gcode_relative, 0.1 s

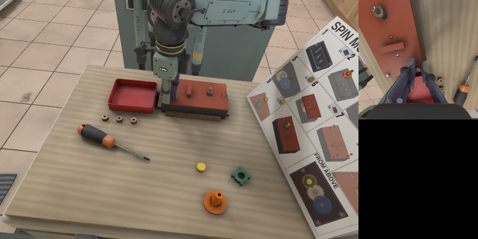R 598 74 79, 0 0 -100, 99 -17 0, 14. Base. Camera 1032 135 516, -63 -3 -78, -14 99 7

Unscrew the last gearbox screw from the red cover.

G91 G1 X1.4 Y-0.8 Z-0.1 A0.0 B-0.2 C-13.1 S13.8
